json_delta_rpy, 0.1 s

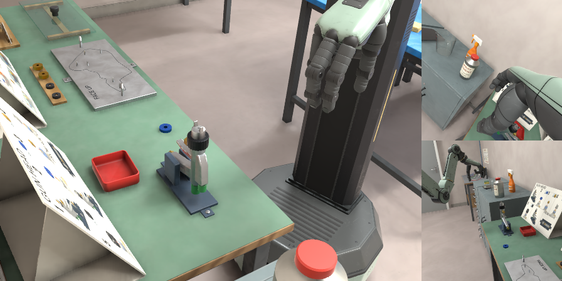R 643 259 363, 10 5 -99, 99 -13 9, 89, tips 20 1 149, 30 108 150, 8 111 150, -13 49 80. Base. Camera 1302 503 747, -64 -48 -60, -63 77 5

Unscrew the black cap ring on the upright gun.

{"arm": {"position": {"x": -2.9, "y": -16.5, "z": -6.1}, "rotation": {"roll": 1.1, "pitch": -2.2, "yaw": -3.3}, "grip": 0.61, "thumb": {"thumb_x": 0.0, "thumb_y": 3.3, "thumb_z": -0.1}, "index": {"index_x": 0.0, "index_y": -3.1, "index_z": -0.2}, "middle": {"middle_x": 0.0, "middle_y": -4.2, "middle_z": 0.0}}}
